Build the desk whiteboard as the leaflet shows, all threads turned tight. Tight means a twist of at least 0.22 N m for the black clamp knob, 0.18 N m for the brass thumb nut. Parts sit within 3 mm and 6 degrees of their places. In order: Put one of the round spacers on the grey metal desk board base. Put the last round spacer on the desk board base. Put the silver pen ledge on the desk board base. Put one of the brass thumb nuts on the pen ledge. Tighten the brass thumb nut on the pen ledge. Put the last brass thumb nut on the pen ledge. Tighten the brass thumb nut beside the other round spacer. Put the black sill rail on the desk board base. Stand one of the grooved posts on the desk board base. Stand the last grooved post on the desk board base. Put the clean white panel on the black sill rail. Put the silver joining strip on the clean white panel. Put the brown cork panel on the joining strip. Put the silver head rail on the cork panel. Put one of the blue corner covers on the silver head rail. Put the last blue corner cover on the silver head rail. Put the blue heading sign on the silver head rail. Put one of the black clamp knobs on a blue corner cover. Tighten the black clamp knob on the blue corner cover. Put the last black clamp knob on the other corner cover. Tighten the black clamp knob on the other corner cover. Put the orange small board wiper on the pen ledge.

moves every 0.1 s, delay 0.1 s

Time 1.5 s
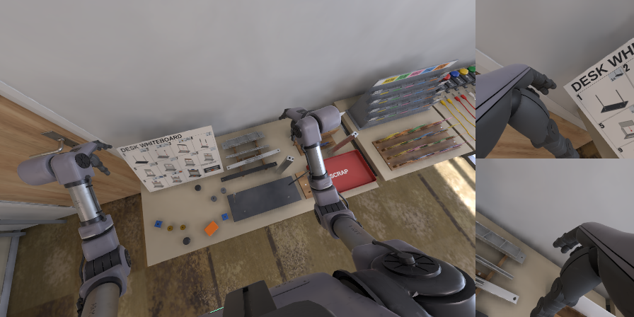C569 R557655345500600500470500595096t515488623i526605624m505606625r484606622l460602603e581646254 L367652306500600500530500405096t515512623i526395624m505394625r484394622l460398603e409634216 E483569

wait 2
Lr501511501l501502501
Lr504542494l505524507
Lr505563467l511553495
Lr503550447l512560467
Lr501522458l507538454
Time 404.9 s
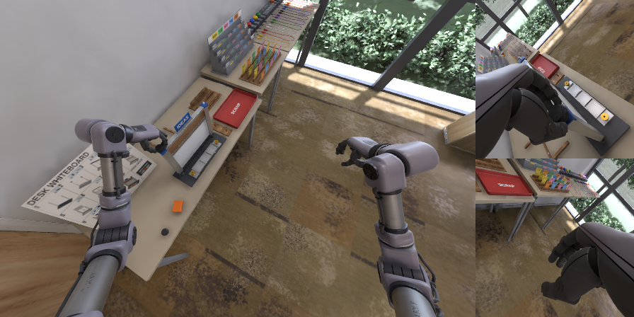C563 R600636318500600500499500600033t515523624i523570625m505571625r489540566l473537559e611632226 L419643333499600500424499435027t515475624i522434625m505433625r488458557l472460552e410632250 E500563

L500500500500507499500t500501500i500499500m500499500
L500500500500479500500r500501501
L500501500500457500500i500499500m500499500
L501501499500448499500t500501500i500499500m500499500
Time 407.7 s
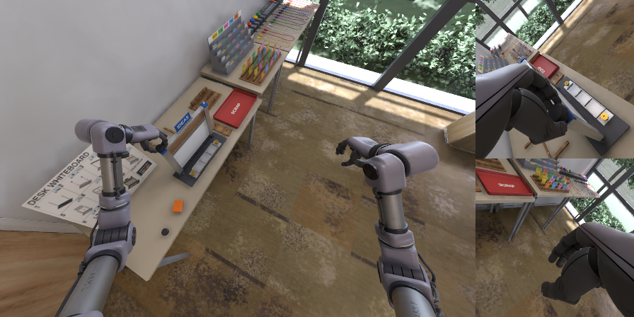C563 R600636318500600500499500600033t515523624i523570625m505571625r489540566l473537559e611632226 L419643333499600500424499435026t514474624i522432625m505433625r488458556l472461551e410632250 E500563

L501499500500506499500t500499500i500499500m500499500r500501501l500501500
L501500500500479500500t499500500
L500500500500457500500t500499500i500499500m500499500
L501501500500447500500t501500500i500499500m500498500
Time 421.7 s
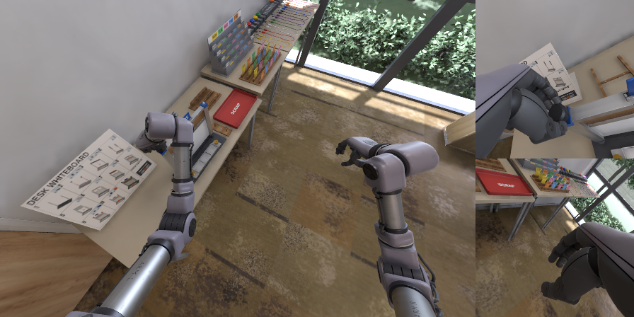C563 R601636318500600500499500600033t515523624i523570625m505571625r489540566l473537559e611632226 L419643334500600501597500474026t515473624i522432625m505432625r489460561l473462556e455636257 E500563

L500500500500549500500t501488497r500499497l500499498
L500500500500553500500r500499497l500499498
L500500500500554500500l500499498
L500500500501554500500r500499498
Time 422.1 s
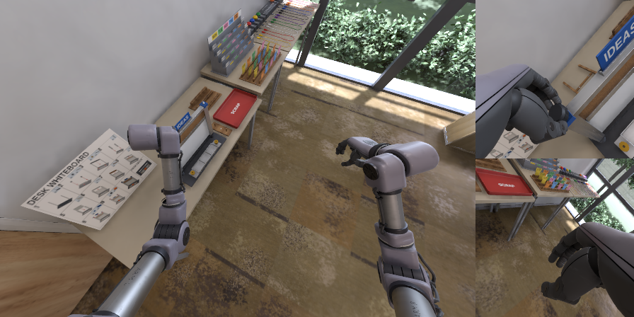C563 R601636318500600500499500600033t515523624i523570625m505571625r489540566l473537559e611632226 L419643333500600500562500421027t515474624i522432625m505432625r488459557l473462553e447642250 E500563

L500500500501555500500l500499499
L500500500500554499500
L500499500500553499500
L500499500500554499500t501486497r500499500l500499499
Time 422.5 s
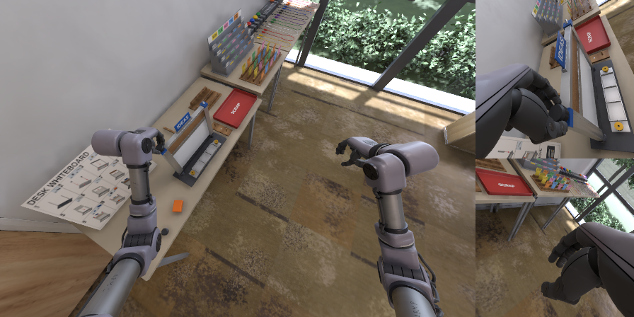C563 R601636318500600500499500600033t515523624i523570625m505571625r489540566l473537559e611632226 L419643333499600500485500401027t515474624i522433625m505432625r488458556l472461551e423641245 E500563

L500500500499554499500
L500500501499553499500t501486496
L500499501500542498500t500493498i500503499m500503499
L500499500500520498500t500499500i500499500m500499500r500501500l500501501
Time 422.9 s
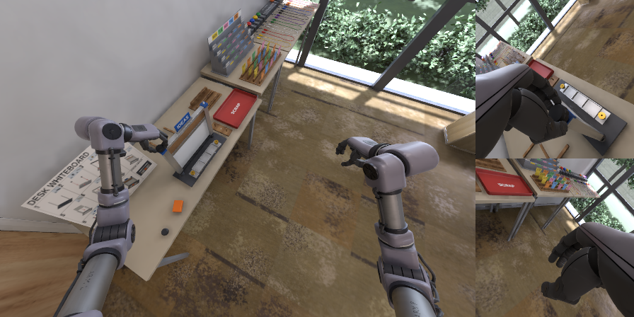C563 R600636318500600500499500600033t515523624i523570625m505571625r489540566l473537559e611632226 L419643333499600500417499444027t515474624i522433625m505432625r488457556l472460551e410631251 E500563

L501500500500492500500t499500500
L501500501500466500500t500501500i500499500m500499500
L500500500500451500500i500499500m500499500
L501500499500446500500t501500500i500499500m500498500
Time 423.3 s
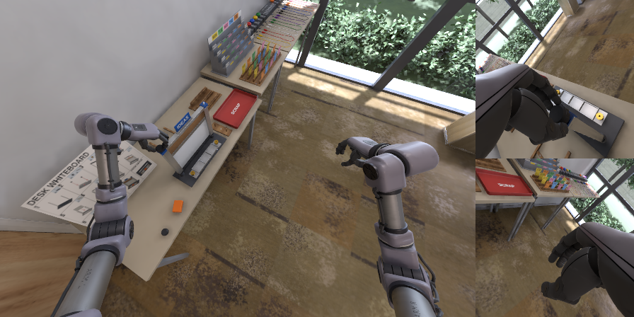C563 R600636318500600500499500600033t515523624i523570625m505571625r489540566l473537559e611632226 L419643333500600500421500439030t514477625i522431625m505431625r488458556l472461551e409631250 E500563

L501500500501445500500t501503500i500496500m500496500
L500500501501446500500
L500500501500445500500i500498500
L500501500500446501500i500499500m500499500r500501504l500501503
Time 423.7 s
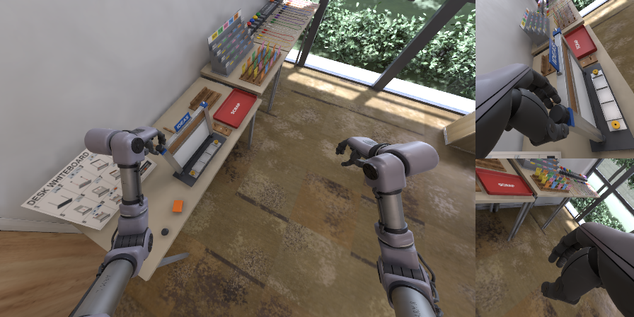C563 R601636318500600500499500600033t515523624i523570625m505571625r489540566l473537559e611632226 L419643334501600500490500400036t515479625i523428625m505428625r488458556l472461552e424642245 E500563

L500500500500446501500t500495500i500503500m500503500r500502511l501502508
L501500499499445501500t500494500i500504500m500504500
L501500500499446501500m500504500r500501506
L500500501499445501500t499500500i500504500m500504500
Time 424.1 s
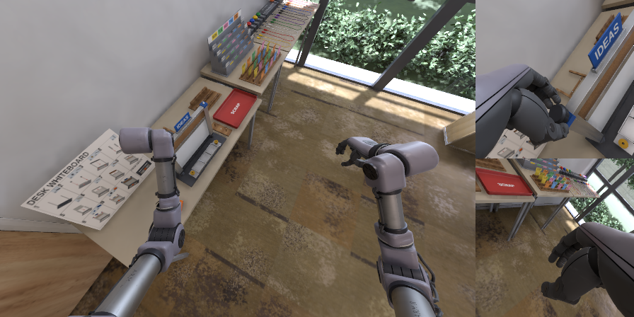C563 R601636318500600500499500600033t515523624i523570625m505571625r489540566l473537559e611632226 L419643333501600501565500424032t515476625i523430625m505429625r489460565l473463558e447642250 E500563

L500499501499458501500t500493498i500502499m500502499r500500499
L500499500500480501500t501485496i500505499m500505498r500500497l500500498
L500500499500508501500t503479494i499507498m500507497
L500500499499533501500t503487497i500504499m500505498r500500497l500500497
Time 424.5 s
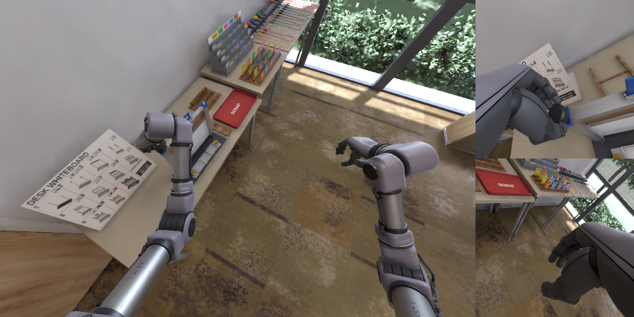C563 R601636318500600500499500600033t515523624i523570625m505571625r489540566l473537559e611632226 L419643334501600501596500473028t514475624i522431625m505431625r489460565l473463559e454636257 E500563

L499499500500548500500t502487497i499506499m500506498r500500497
L499499500500553500500t501485496i499508498m500507498r500500497l500500498
L499499500500554500500t501483495i499509498r500500497l500500498
L500499501500554500500t501481495i499510498m500508498r500499497l500500498
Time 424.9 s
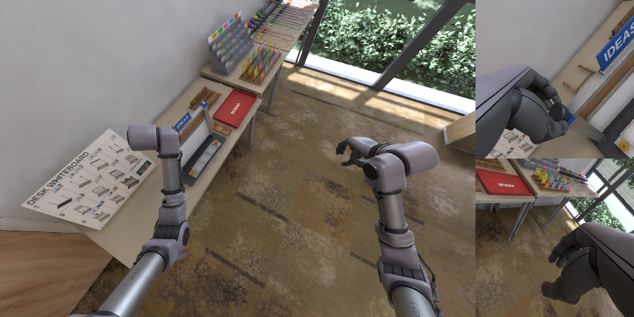C563 R601636318500600500499500600033t515523624i523570625m505571625r489540566l473537559e611632226 L419643333500600500554500416027t516473624i522431625m505432624r489460561l473463556e442643248 E500563

L500499501501554500500i499509498l500499498
L500499501501554499500r500499498l500499498
L500499500500554499500m500506498r500499498l500499498
L500499500500555499500t501482495i499507498l500499498
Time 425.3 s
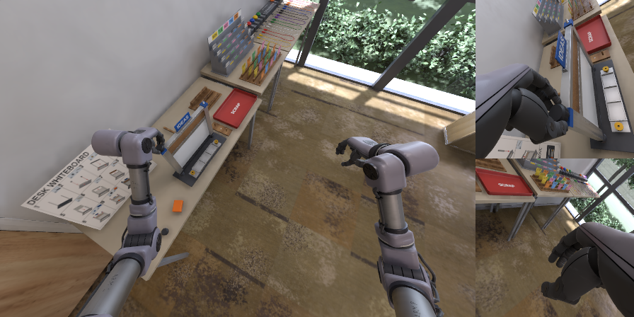C563 R601636318500600500499500600033t515523624i523570625m505571625r489540566l473537559e611632226 L419643333499600500485500401026t516474624i522432625m505433625r488459558l473462553e423641245 E500563

L500500501500555499500t501484496m500505498r500499499
L500500501499554499500t500485496i500506499r500499499l500499499
L501499500500541499500t500492498i500503499m500502499
L501499500500520498500t500499500i500501500m500500501r500501500l500500501
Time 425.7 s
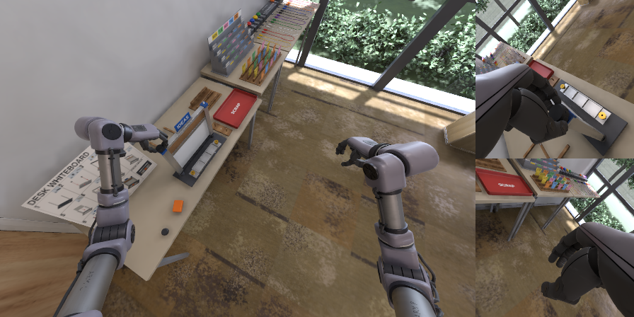C563 R600636318500600500499500600033t515523624i523570625m505571625r489540566l473537559e611632226 L419643333498600500417499444027t516474624i522432625m505433625r488458556l472461551e410631251 E500563

L501499500499492499500t500501500i500499500m500499500r500501501l500501501
L501500501499466500500
L501501500500451500500i500499500m500499500
L501501499501447500500t500500499i500498500m500498500
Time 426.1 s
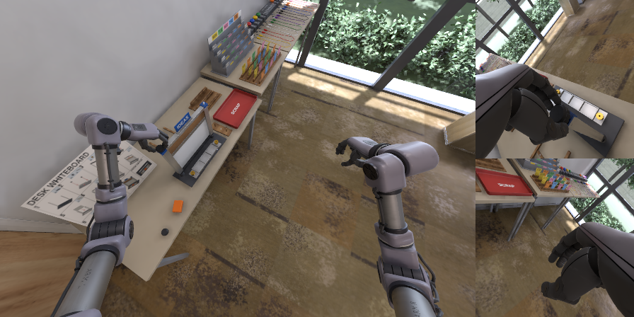C563 R600636318500600500499500600033t515523624i523570625m505571625r489540566l473537559e611632226 L419643333499600500421499439031t515477625i522431625m505432625r488458557l473461552e409631250 E500563

L501500500501445500500t500503500i500496500m500496500
L501500501500445500500t501504500
L500500501500445500500t500503500m500497500r500501502l500500502
L500500500500446500500r500501505l500501504
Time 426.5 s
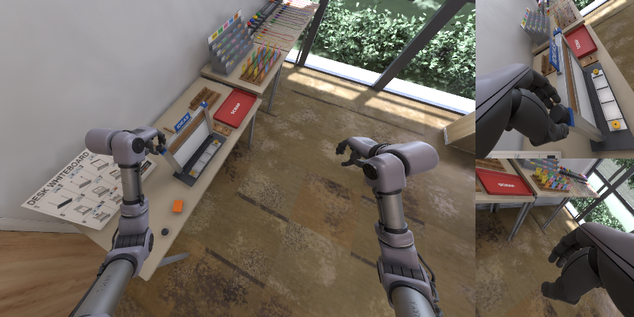C563 R601636318500600500499500600033t515523624i523570625m505571625r489540566l473537559e611632226 L419643334500600500490500400036t515479624i523427625m505428625r488458557l473462552e424642245 E500563

L500500500500445501500t499495500i500503500m500504500r500501509l500501507
L501500500499446501500i500504500
L501500500499446501500m500505500
L500500500499446501500t500496500i500504500m500503500r500500501
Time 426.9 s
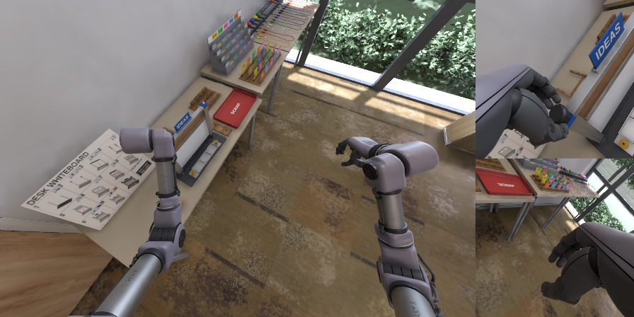C563 R601636318500600500499500600033t515523624i523570625m505571625r489540566l473537559e611632226 L419643333501600501566500425032t515477624i523429625m505430625r489460565l473463559e447641250 E500563

L501500500499458501500i500501500m500501499
L501499501500480501500t502489497i500504499m500504498r500500498l500500498
Lt503482495i499507498m500508497r500500497
Lt503482495i499508498m500509497r500500497l500500497
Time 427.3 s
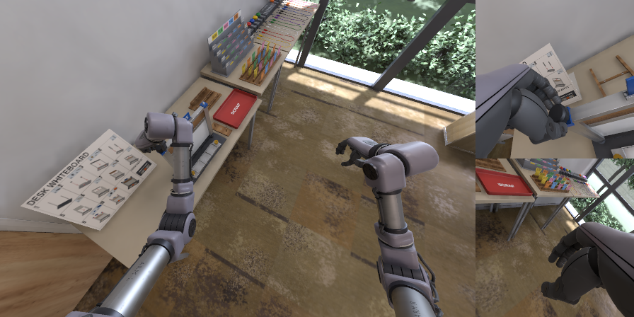C563 R601636318500600500499500600033t515523624i523570625m505571625r489540566l473537559e611632226 L419643334500600501596500474028t514475624i522431625m505431625r489460566l473463559e454636257 E500563

L500500500499500500500t502482495i499509498m500511497r500500497
Lt501488497i500506499m500507498r500500497l500500498
Lr500500497l500500498
L500500500500512500500r500500497l500500498
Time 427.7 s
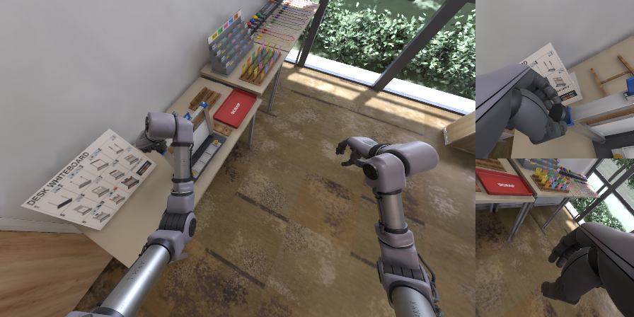C563 R601636318500600500499500600033t515523624i523570625m505571625r489540566l473537559e611632226 L419643334500600500597500474026t514474624i522432625m505432625r489460561l473463556e455635257 E500563

L500500500500534500500r500499497l500500498
L500500500500548500500
L500500500500553500500r500499498l500499498
L500500500500554500500t502485496i500506498m500508497r500499498
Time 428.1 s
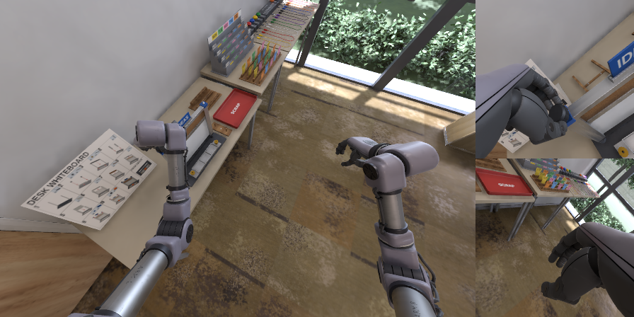C563 R601636318500600500499500600033t515523624i523570625m505571625r489540566l473537559e611632226 L419643333500600500576500436027t515474624i522432625m505432625r488459558l473463554e451640252 E500563

L500500500500554500500t502483495i499507498
L500500500500554499500m500509497r500499499l500499499
L500500500500555499500t501481495i499507498
L500500500500554499500l500499499
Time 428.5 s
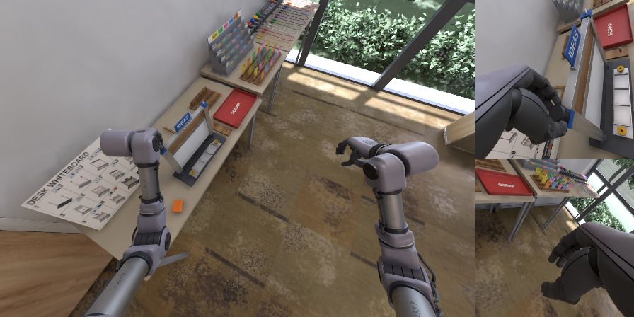C563 R601636318500600500499500600033t515523624i523570625m505571625r489540566l473537559e611632226 L419643333499600500505500400026t515474624i522432625m505433625r488458556l473461552e430643246 E500563

L500500500500554499500i499508498l500499499
L500500501500554499500
L500500501499554499500i500507499
L500499500499541499500t501490498i500503500m500504499
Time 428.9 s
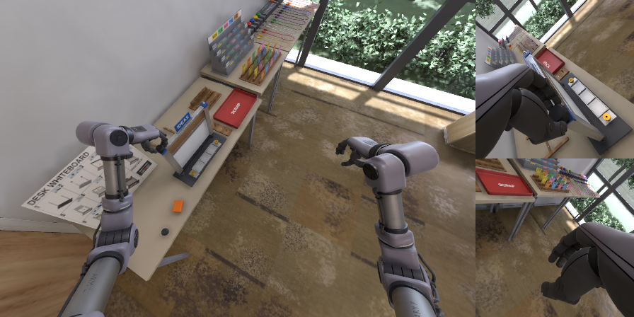C563 R600636318500600500499500600033t515523624i523570625m505571625r489540566l473537559e611632226 L419643333498600501430499429026t514474624i522433624m505433625r488457556l472460551e410634248 E500563

L500499501500519499500t500499500i500499500m500499500
L501500500500492499500t499500500
L501500500499467499500t499500500m500499500
L500501500499451500500t500500499i500499500m500499500
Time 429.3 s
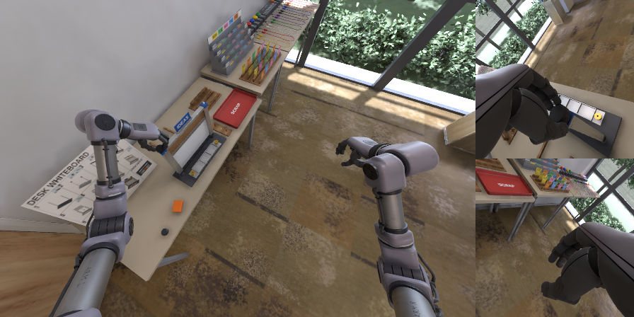C563 R600636318500600500499500600033t515523624i523570625m505571625r489540566l473537559e611632226 L419643333500600501412500453029t514476625i522432625m505432625r488457556l472460551e409629253 E500563

L501501500500447500500i500499500m500498500
L501500500501447500500t501503500i500496500m500496500
L500500501501445500500i500497500
L500500501500445500500i500499500
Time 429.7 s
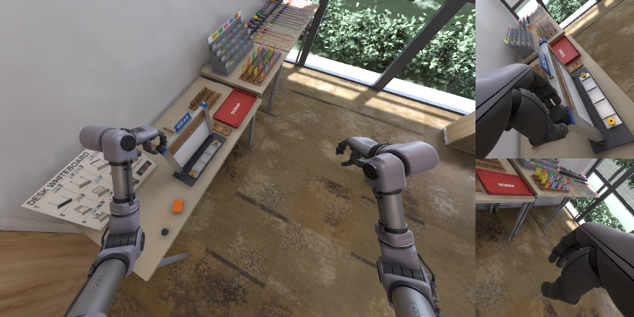C563 R601636318500600500499500600033t515523624i523570625m505571625r489540566l473537559e611632226 L419643333500600500469500405033t514477624i523430625m505429625r488457556l472460551e418640245 E500563

L500500500499445500500t500502500i500499500r500501504l500501503
L500500500499445501500t501496500i500502500m500503500r500503510l501502509
L501501500499446501500t501494500i500503500m500504500
L501500500499445501500m500504500r500501506
